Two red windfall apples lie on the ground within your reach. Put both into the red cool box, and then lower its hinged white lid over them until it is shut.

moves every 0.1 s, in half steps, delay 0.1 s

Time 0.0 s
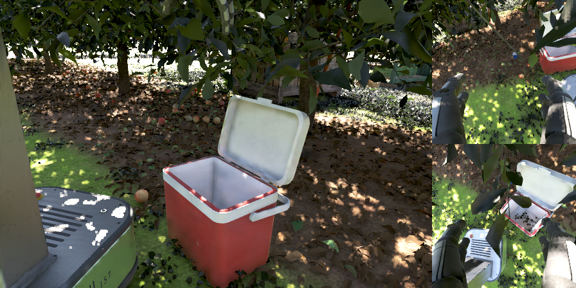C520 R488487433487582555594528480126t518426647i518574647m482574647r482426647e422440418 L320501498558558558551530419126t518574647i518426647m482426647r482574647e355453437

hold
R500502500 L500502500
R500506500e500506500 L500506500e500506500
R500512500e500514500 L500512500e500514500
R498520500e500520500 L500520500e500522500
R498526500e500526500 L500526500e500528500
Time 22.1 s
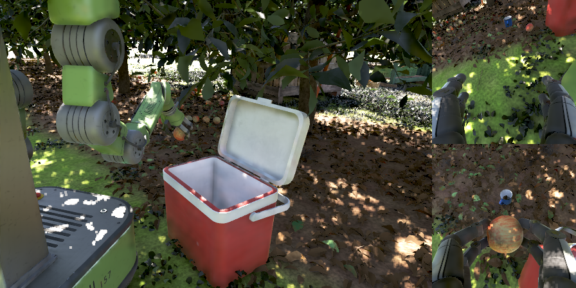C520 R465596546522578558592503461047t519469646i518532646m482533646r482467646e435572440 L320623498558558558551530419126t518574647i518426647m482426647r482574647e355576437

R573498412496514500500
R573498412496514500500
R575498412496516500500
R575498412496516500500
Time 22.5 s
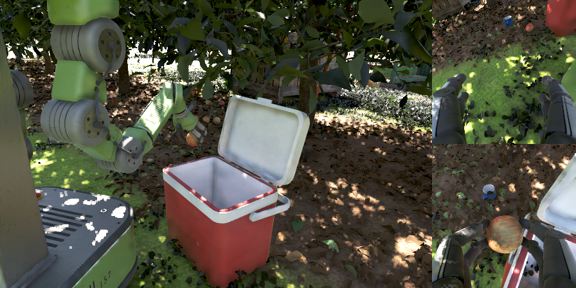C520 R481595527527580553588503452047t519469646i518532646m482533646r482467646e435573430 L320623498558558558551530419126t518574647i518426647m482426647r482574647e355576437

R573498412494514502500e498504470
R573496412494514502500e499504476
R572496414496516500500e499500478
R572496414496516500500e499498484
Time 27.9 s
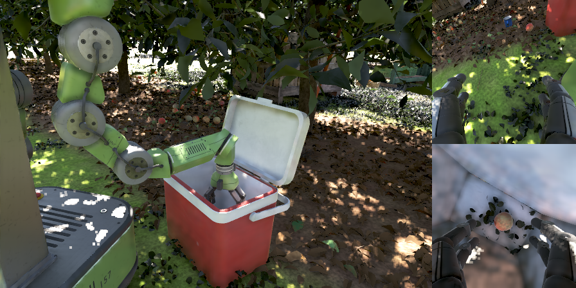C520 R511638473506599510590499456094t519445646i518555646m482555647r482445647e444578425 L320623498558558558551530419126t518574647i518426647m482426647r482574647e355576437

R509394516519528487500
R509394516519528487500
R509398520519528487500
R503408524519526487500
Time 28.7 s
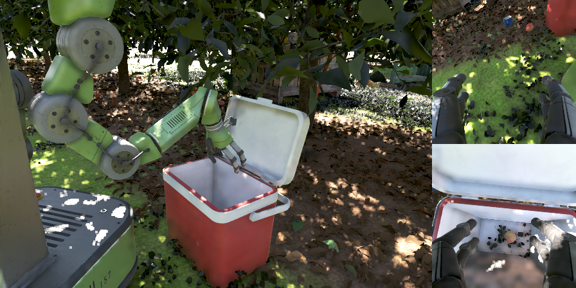C520 R510598487535589530566499425094t519445646i518555646m482555647r482445647e436572421 L320623498558558558551530419126t518574647i518426647m482426647r482574647e355576437

R444478585506500494500e501498514
R437496591506496496500e501500518
R435506591506494496500e501504524 Le500498500
R435510589504496496500
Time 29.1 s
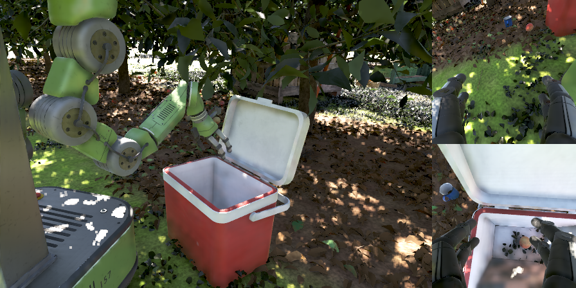C520 R499596504538586533566500425094t519445646i518555646m482555647r482445647e436572424 L320623498558558558551530419126t518574647i518426647m482426647r482574647e355576437

R435510589504496496500
R433514589506496496500
R434518587506494496500
R436526583506494496500
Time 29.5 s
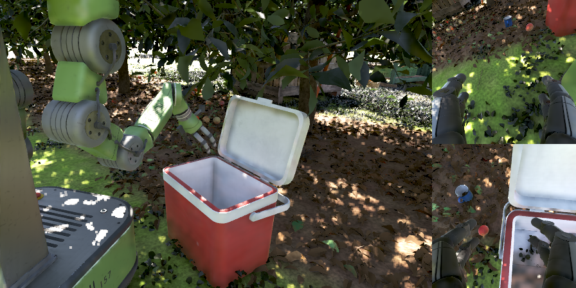C520 R484600525540584537568500427094t519445646i518555646m482555647r482445647e436572433 L320623498558558558551530419126t518574647i518426647m482426647r482574647e355576437

R438536581506494494500
R442552573506494494500
R447568563508494494500
R456584548508494494500
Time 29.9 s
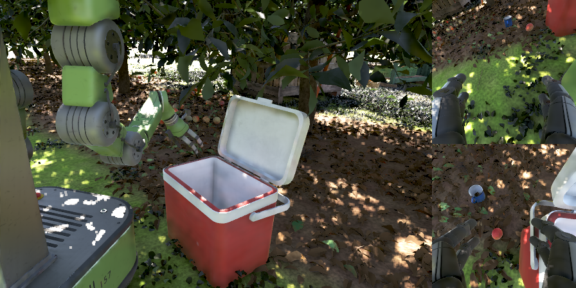C520 R473608540542581541571499429094t519445646i518555646m482555647r482445647e434573439 L320623498558558558551530419126t518574647i518426647m482426647r482574647e355576437

R464598532508494494500
R477606515506494494500
R486608501506496496500
R495602490506496496500
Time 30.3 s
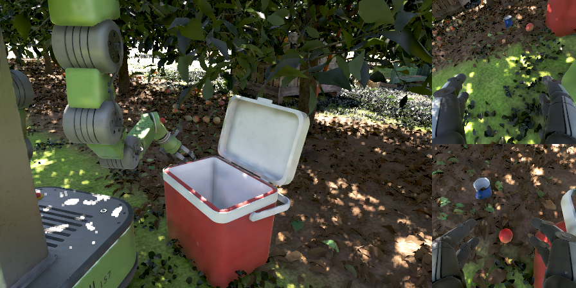C520 R466629546544577546573499432094t519445646i518555646m482555647r482445647e432577441 L320623498558558558551530419126t518574647i518426647m482426647r482574647e355576437

R501590486506496496500
R503572484
R503552488502498498500
R502526492
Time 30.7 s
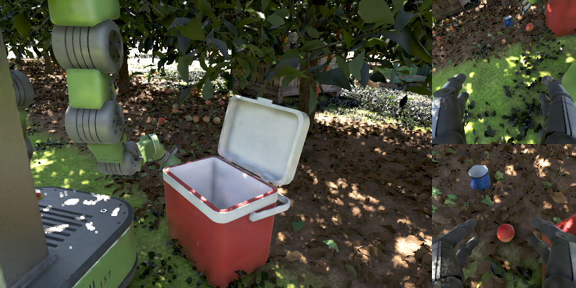C520 R465646544544575549574500433094t519445646i518555646m482555647r482445647e432580439 L320623498558558558551530419126t518574647i518426647m482426647r482574647e355576437

hold
hold
hold
R500500500 L500500500
R500510500e500508500 L500510500
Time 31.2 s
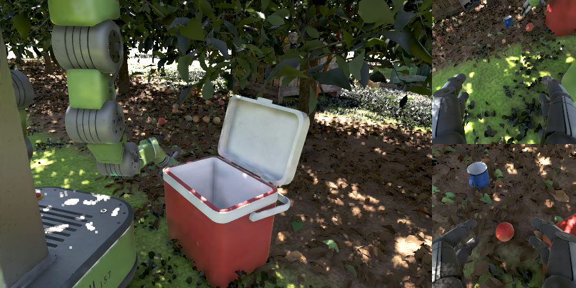C520 R465649544544575549575500433094t519445646i518555646m482555647r482445647e432581439 L320623498558558558551530419126t518574647i518426647m482426647r482574647e355576437

R500524500e500526500 L500524500e500526500
R500538498e500542498 L500536500e500540500
R500538500e500542498 L500536500e500540500
R500526500e500528498 L500528500e500528500
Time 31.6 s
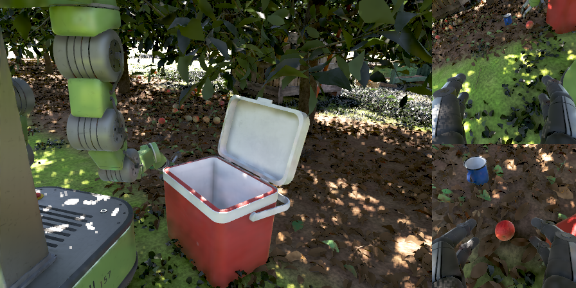C520 R465655543544575549575500433094t519445646i518555646m482555647r482445647e432586439 L320629498558558558551530419126t518574647i518426647m482426647r482574647e355581437

R500510500e500512498 Le500512500
L500502498
hold
hold
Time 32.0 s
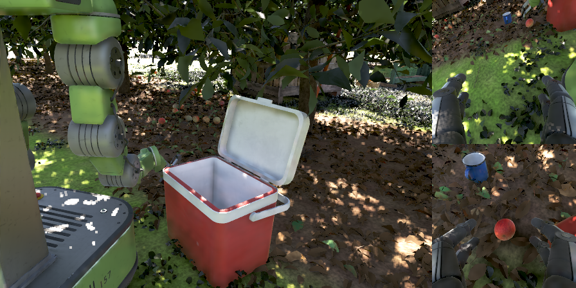C520 R465657544544575549575500433094t519445646i518555646m482555647r482445647e432590439 L320632498558558558551530419126t518574647i518426647m482426647r482574647e355584437

hold
R506518506t499504500i500496500m500497500r500504500
R511540511t499509500i500491500m500492500r500509500
R513550515t500512500i500487500m500489500r500512500
R513554515i500488500m500489500r500512500
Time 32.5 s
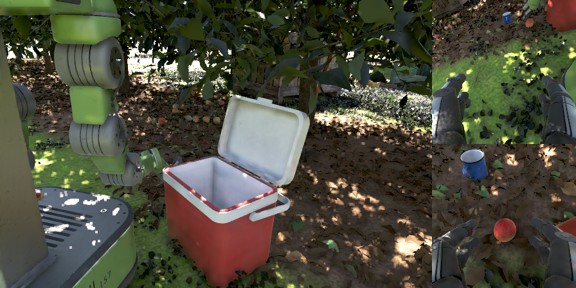C520 R467663545545575549575499433083t518451647i518550646m482551647r482450646e432590443 L320632498558558558551530419126t518574647i518426647m482426647r482574647e355584437

R513554515t500505500i500495500m500489500r500510500
R513552513t500503500i500495500m500495500r500505500
R511542513t500504500i500496500m500495500r500504500
R508532508t500498500i500494500m500495500r500505500
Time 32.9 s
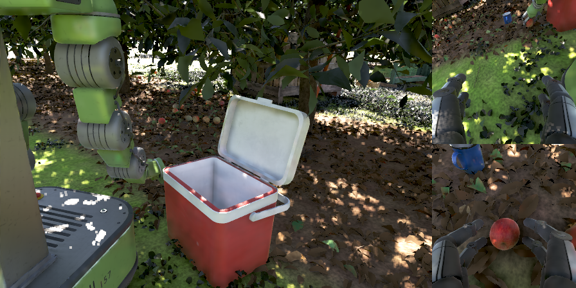C520 R470673548545575549575499433068t518458647i518542646m482541647r482460647e434588451 L320632498558558558551530419126t518574647i518426647m482426647r482574647e355584437

R504516504t500503500i500489499m500489499r500510499
Rt500501500i500499500m500499500r500501500
Rt500508499i500494499m500494499r500506499
Rt500502500i500504500m500504500r500495500
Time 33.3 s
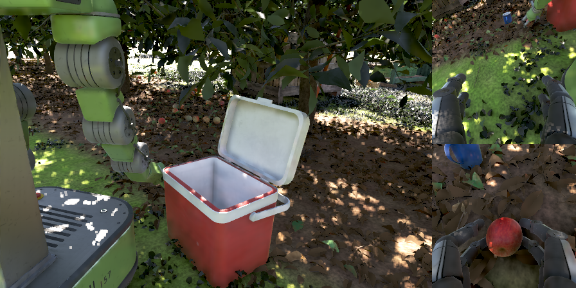C520 R471678549545575549575500433058t518460647i518533646m482534647r482466646e435587456 L320632498558558558551530419126t518574647i518426647m482426647r482574647e355584437

Rt500502500i500498500m500498500r500502500
Rt500504501i500496501m500500501r500500501
Ri500496500m500500501r500500501
Rt500505500i500496500m500501500r500499500
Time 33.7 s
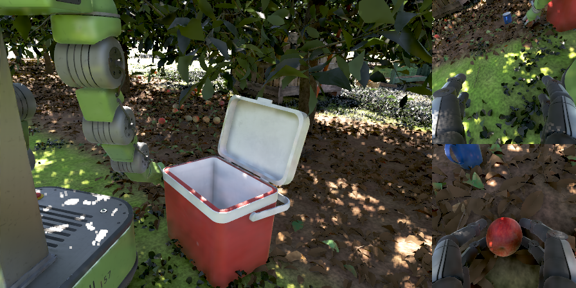C520 R471678549544575549575500433053t518464646i518533646m482535647r482466646e435587456 L320632498558558558551530419126t518574647i518426647m482426647r482574647e355584437

Rt500505500i500495500
Rt500506500
Rt500501500i500500501m500499500r500501500
Rt500504499i500493499m500492499r500507499
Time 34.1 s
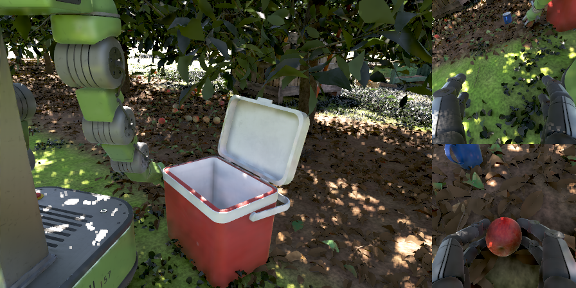C520 R471678549544575549575500433045t518470647i518530647m482535647r482465646e435587456 L320632498558558558551530419126t518574647i518426647m482426647r482574647e355584437

Rt500508497i500486496m500485497r500514497
Rt500512496i500481494m500482495r500518496
R500494500t500511497i500483495m500484496
R500466502
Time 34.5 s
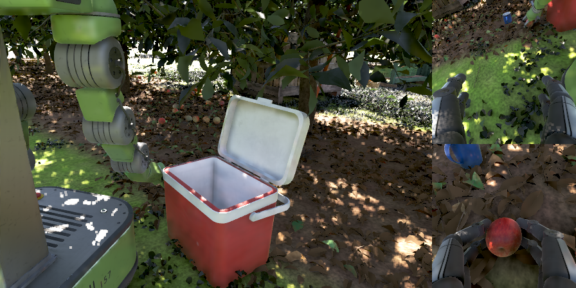C520 R471678549544575549575500433041t519471646i518528646m482532646r482468646e435587456 L320632498558558558551530419126t518574647i518426647m482426647r482574647e355584437

R500434502m500486497
R496406508
R493392512
R489386517500500502500
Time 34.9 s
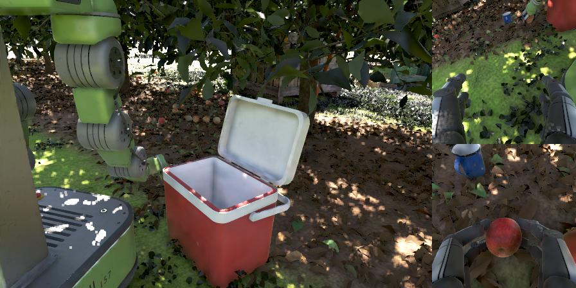C520 R470663550544575550575500434041t519471646i518528646m482531646r482468646e433588447 L320632498558558558551530419126t518574647i518426647m482426647r482574647e355584437

R487386521498500502500
R487386523
R487384521498500502500
R489384519498500502500
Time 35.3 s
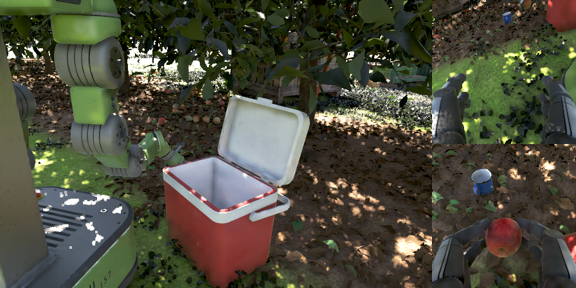C520 R468642553543576549575500434041t519471646i518528646m482531646r482468646e433585447 L320632498558558558551530419126t518574647i518426647m482426647r482574647e355584437

R495384512498500502500
R508386498498500502500
R521390481498500502500
R536402460496500502500
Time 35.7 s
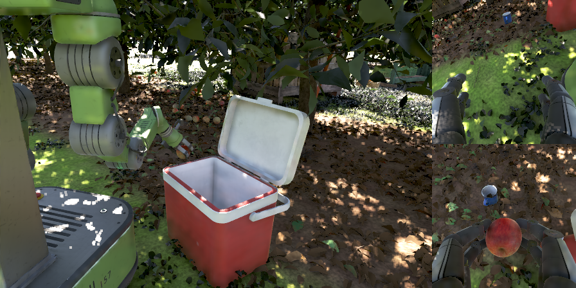C520 R467618555542577548575500434041t519471646i518528646m482531646r482468646e433580449 L320632498558558558551530419126t518574647i518426647m482426647r482574647e355584437

R549418440
R562438427498500502500
R568454419498500502500
R570470413496500502500
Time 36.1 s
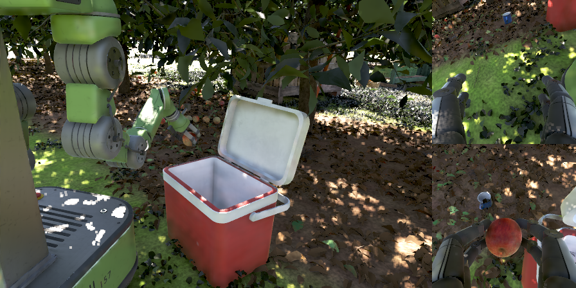C520 R478600542540578548576501435041t519471646i518528646m482531646r482468646e436578441 L320632498558558558551530419126t518574647i518426647m482426647r482574647e355584437

R573480410e510510454 Le500498500
R575486410
R575488410498502502500
R573488408
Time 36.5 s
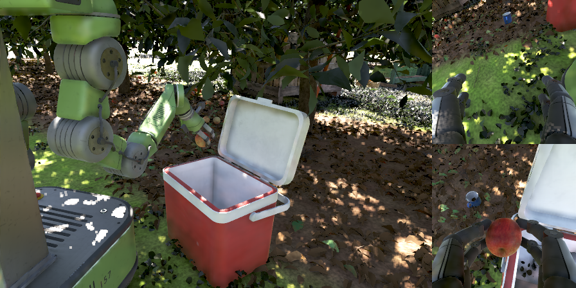C520 R493596523539579547576500435041t519471646i518528646m482531646r482468646e438579431 L320632498558558558551530419126t518574647i518426647m482426647r482574647e355584437

R571486409498500502500
R571488409
R571488411496500500500
R568490413
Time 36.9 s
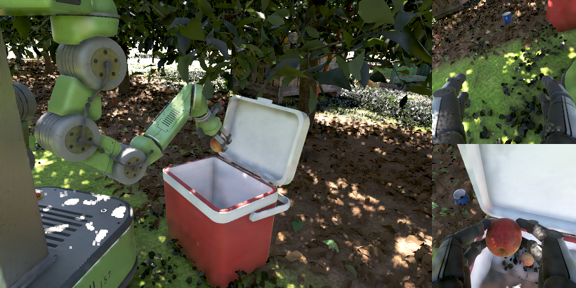C520 R506593506538580546576501436041t519471646i518528646m482531646r482468646e438579426 L320632498558558558551530419126t518574647i518426647m482426647r482574647e355584437

R564488419
R551490435498500502500
R539492450e518500499 Le500498500
R521494473
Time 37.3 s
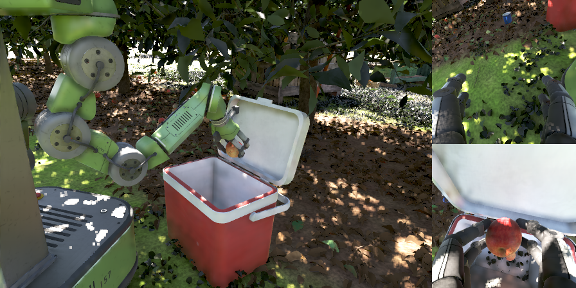C520 R519592489537581545577501436041t519471646i518528646m482531646r482468646e441578423 L320632498558558558551530419126t518574647i518426647m482426647r482574647e355584437

R507496490
hold
hold
R486524501492506506500
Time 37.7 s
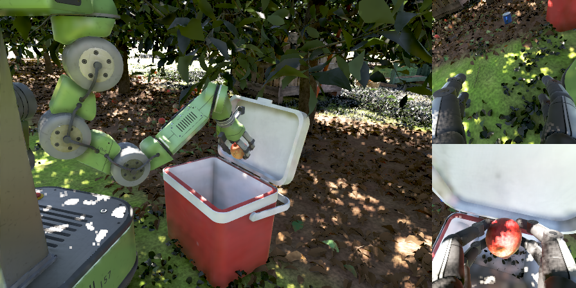C520 R522591486537582545577501436041t519471646i518528646m482531646r482468646e442578423 L320632498558558558551530419126t518574647i518426647m482426647r482574647e355584437

R472552501485510513500
R460572502479514519500
R454582502477516523500
R452588502475516523500
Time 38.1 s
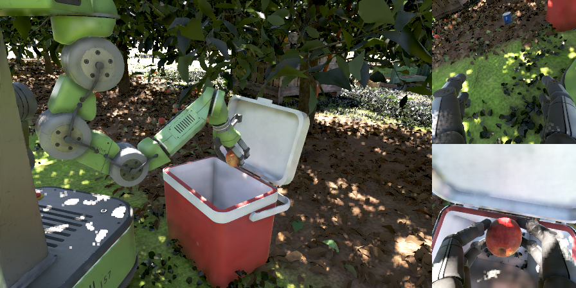C520 R517601486532588534572500431041t519471646i518528646m482531646r482468646e441578424 L320632498558558558551530419126t518574647i518426647m482426647r482574647e355584437

R452590502475516525500
R450590501475516525500
R450592501475516523500
R450594501475516523500
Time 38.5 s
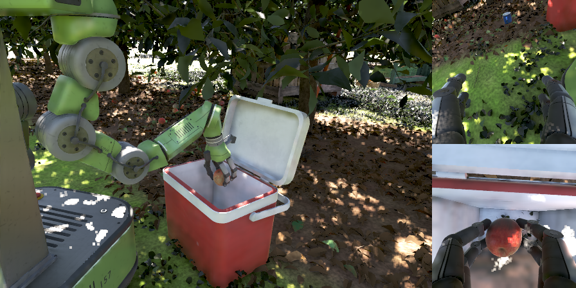C520 R506620486519597514563499423041t519471646i518528646m482531646r482468646e441578426 L320632498558558558551530419126t518574647i518426647m482426647r482574647e355584437

R454590502475516523500
R458584502475516525500
R462578502477516525500
R462578502477516525500
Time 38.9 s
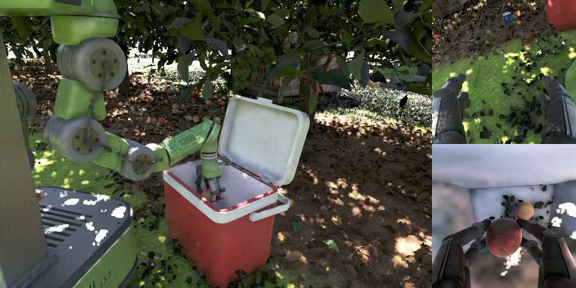C520 R496641485502600493554493416041t519471646i518528646m482531646r482468646e444578432 L320632498558558558551530419126t518574647i518426647m482426647r482574647e355584437

R462578500477516523500
R468572500479514519500
R478564501483512517500
R486558501492506510500
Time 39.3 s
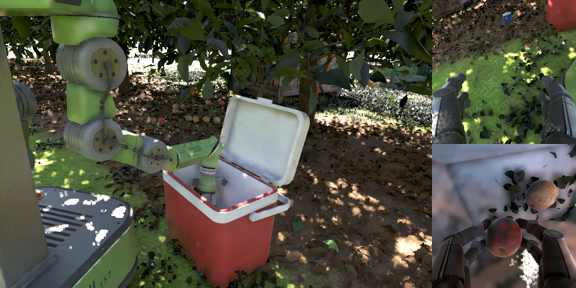C520 R488657485483596476546486412041t519471646i518528646m482531646r482468646e451577442 L320632498558558558551530419126t518574647i518426647m482426647r482574647e355584437

R490554499
R494544500
R500532502
R502516502
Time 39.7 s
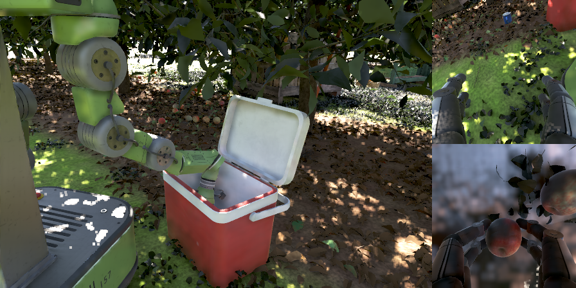C520 R485670485478594473544484412041t519471646i518528646m482531646r482468646e455579448 L320632498558558558551530419126t518574647i518426647m482426647r482574647e355584437

R500504500
hold
R500498500
Rt500508499i500488497m500490499r500512498
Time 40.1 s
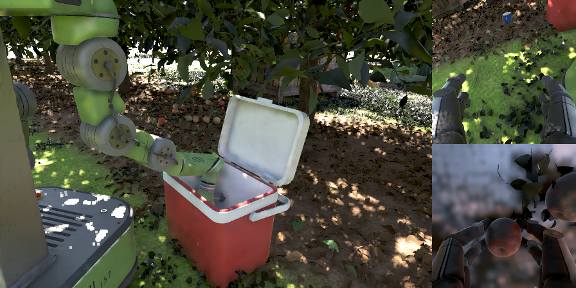C520 R485672485479594473544485412041t519471646i518528646m482531646r482468646e455579448 L320632498558558558551530419126t518574647i518426647m482426647r482574647e355584437

R500500500t500503499i500496499m500496499r500504499
Rt500499500i500501500m500501500r500499500
R500498500t500499500i500501500m500501500r500499500
R500496500t500498500i500501500m500502500r500499500
R500496500t500498500i500502500m500502500r500498500
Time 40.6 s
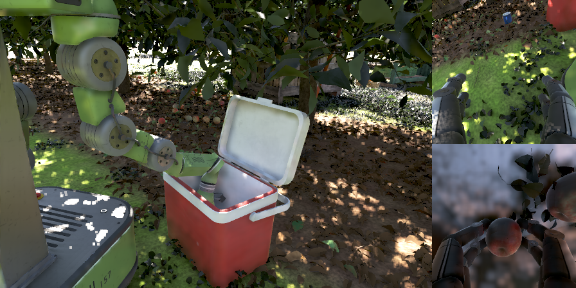C520 R485672485479594473544485412044t519470646i518530646m482533646r482466646e455579448 L320632498558558558551530419126t518574647i518426647m482426647r482574647e355584437

R500496500t500494500i500507500m500506500r500494500
R500494500t500488500i500515500m500511500r500487500
R500492500t500483500i500519500m500515500r500484500
R500478500t500482500i500519500m500518500r500482500e494504492 Le500498500
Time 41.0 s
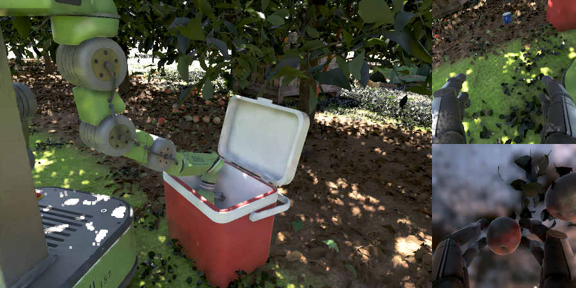C520 R485671485479594473545485412057t519463646i518536646m482538646r482460646e455579448 L320632498558558558551530419126t518574647i518426647m482426647r482574647e355584437

R502460498t500482500i500518500m500519500r500483500e491500486
R508436494504498498500t500482500i500518500m500519500r500482500e485492475 Le500504500
R517418489508494494500t500482500i500518500m500519500r500482500e478492465
R529412483515488489500t500486500i500515500
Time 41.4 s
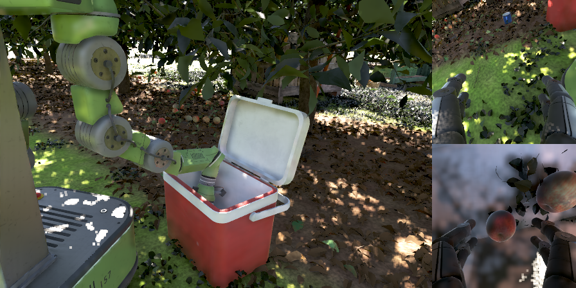C520 R486661485480595475545486412109t519437647i518562647m482563647r482436647e451579442 L320632498558558558551530419126t518574647i518426647m482426647r482574647e355584437

R539416476521482483500t500491500m500507500
R543424472525478481500
R545426472525478479500t499499500
R545426472525478479500
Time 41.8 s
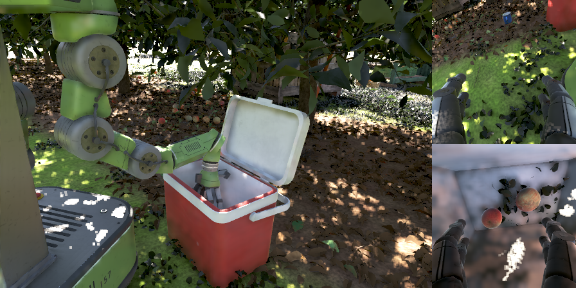C520 R494645481493599487554493416126t519425647i518574647m482574647r482426647e446579433 L320632498558558558551530419126t518574647i518426647m482426647r482574647e355584437

R547424472525478479500
R552422471525478479500
R552420471525480479500
R552420471525480479500
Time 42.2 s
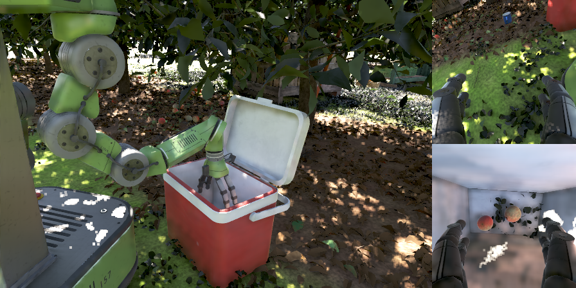C520 R506627475510599509568500426126t518425647i518574647m482574647r482426647e439579422 L320632498558558558551530419126t518574647i518426647m482426647r482574647e355584437

R552420471525478479500e495502484
R552420469525478479500e499502488
R550418468525480479500e505498490
R543416472527480479500e508494492
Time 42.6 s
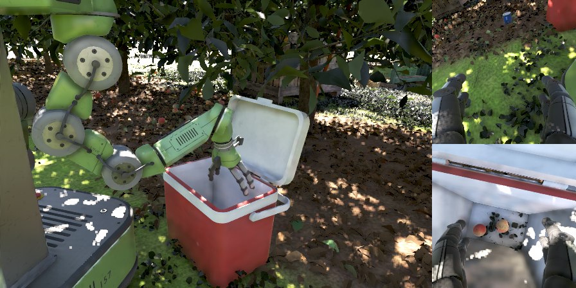C520 R517610469522593531579502438126t518425647i518574647m482574647r482426647e439579419 L320632498558558558551530419126t518574647i518426647m482426647r482574647e355584437

R535418474525478481500e510492493
R527418475519478481500e516488495
R521418479511476481500e522486497
R511420485497474482500e532480504
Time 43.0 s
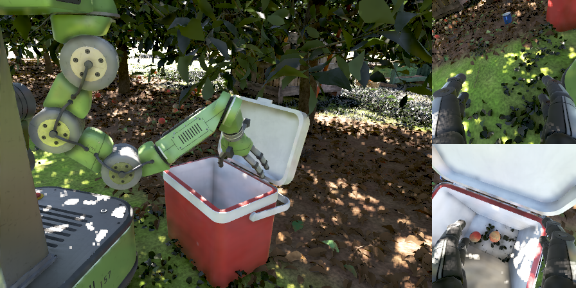C520 R524592464528583549588499452126t518425647i518574647m482574647r482426647e442576418 L320632498558558558551530419126t518574647i518426647m482426647r482574647e355584437

R505422486483474483500e534466508 Le500500500
R497428490477474485500e530460510 Le500504500
R492434496477472485500
R494440504477472485500
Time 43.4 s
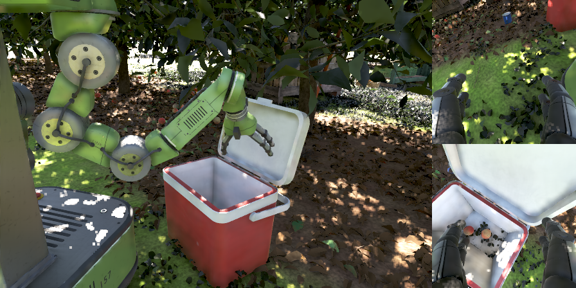C520 R525576461529585545594483471126t518425647i518574647m482574647r482426647e448569420 L320632498558558558551530419126t518574647i518426647m482426647r482574647e355585437

R497444512477472485500
R503448522477472485500
R508452532477472485500
R512454543477474483500
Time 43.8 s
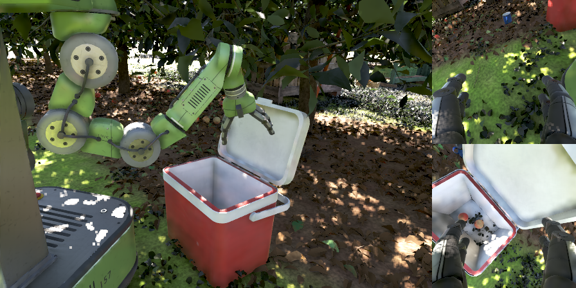C520 R525566464530588537595471493126t518425647i518574647m482574647r482426647e452563423 L320632498558558558551530419126t518574647i518426647m482426647r482574647e355585437

R517456553479474483500
R523458563479472483500
R528460572477472483500
R534462582477472483500
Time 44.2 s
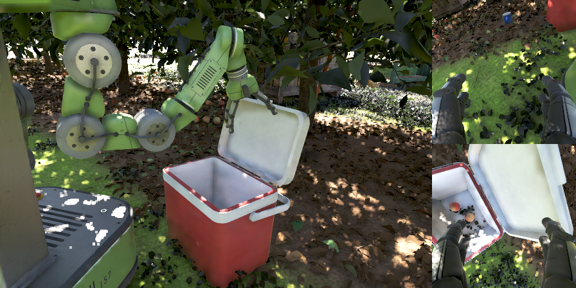C520 R529557474534590529590461517126t518425647i518574647m482574647r482426647e460555431 L320632498558558558551530419126t518574647i518426647m482426647r482574647e355585437

R538464588479474483500
R536470586481476485500
R532476576485478485500
R523482557489482487500
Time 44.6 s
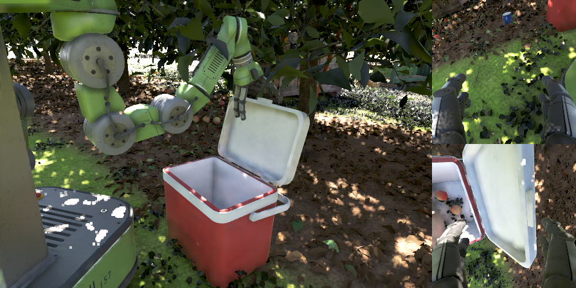C520 R537549494539590520578456544126t518425647i518574647m482574647r482426647e471547450 L320632498558558558551530419126t518574647i518426647m482426647r482574647e355585437

R516488539492488492500
R509492518496494494500
R502496506
hold
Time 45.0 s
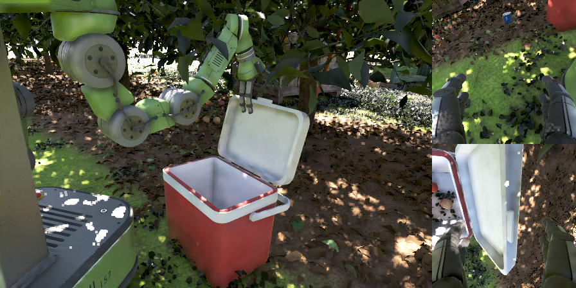C520 R541547501543589518572455552126t518425647i518574647m482574647r482426647e473546454 L320632498558558558551530419126t518574647i518426647m482426647r482574647e355585437

R498500498500500500500
hold
hold
R512516507t500503500i500497500m500497500r500503500
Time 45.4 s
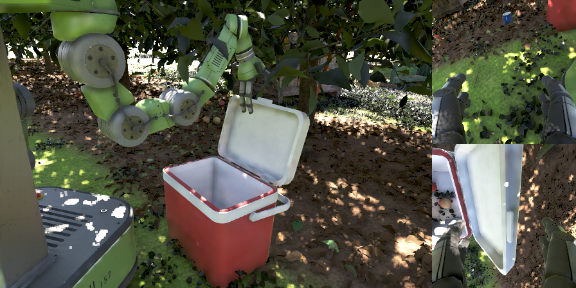C520 R540547501543589518572455552126t518425647i518574647m482574647r482426647e473546454 L320632498558558558551530419126t518574647i518426647m482426647r482574647e355585437

R521534515t500509500i500491500m500492500r500508500e508516502
R523548515t500512500i500488500m500489500r500512500e502520500
R516550509t500511500i500489500m500489500r500511500e498530496 Le500500500
R502550498t500508500i500489500m500489500r500511500e490538492
